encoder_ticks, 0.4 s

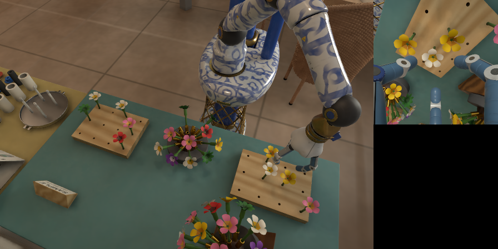R joints -38 37 4 86 -10 62 42, 457 305 199, 1 -14 -99, 100 8 0, 61, tips 0 -39 146, 34 19 146, -33 19 147. Torso joints 565. Base. Camera 899 139 867, -55 -22 -81, -36 93 -1
1620,2465,2098,3032,1933,2756,2521,61,0,-39,146,34,19,146,-33,19,147,565,0,0,2048

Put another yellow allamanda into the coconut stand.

1647,2515,2123,3049,1985,2627,2516,62,0,-39,146,33,19,146,-33,19,147,565,0,0,2048
